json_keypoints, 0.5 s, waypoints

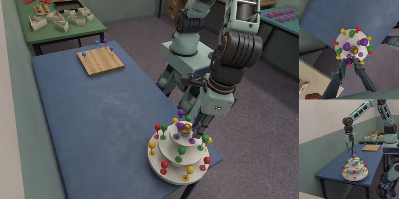R 316 434 244, 3 -4 -100, -63 -78 1, 24. Base. Camera 648 637 701, -40 -59 -70, -86 51 7
{"arm": {"points": [313.1, 438.4, 363.8, 330.1, 450.9, 243.6, 302.5, 416.4, 244.2]}, "base": [0.0, 0.0, 0.000]}

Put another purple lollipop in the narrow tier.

{"arm": {"points": [314.2, 437.7, 364.0, 334.8, 457.0, 243.7, 297.5, 410.4, 244.6]}, "base": [-0.4, -0.1, 0.000]}
